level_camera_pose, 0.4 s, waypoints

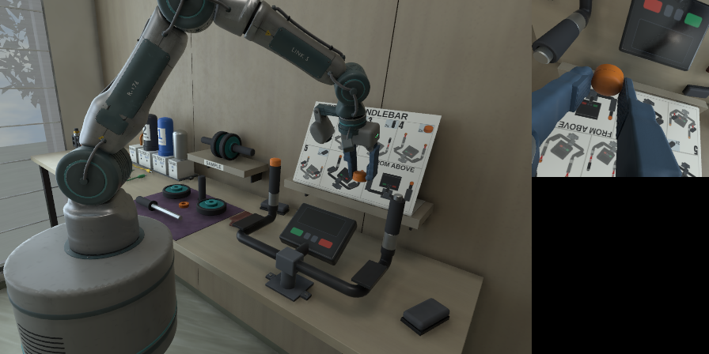R 251 254 818, 24 92 31, -77 -1 64, 35. Base. Camera 579, 1 32 95, 100 -4 0
R563563454524592531423499564035 B500500500

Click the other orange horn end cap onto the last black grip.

R584564444525592531423500564026
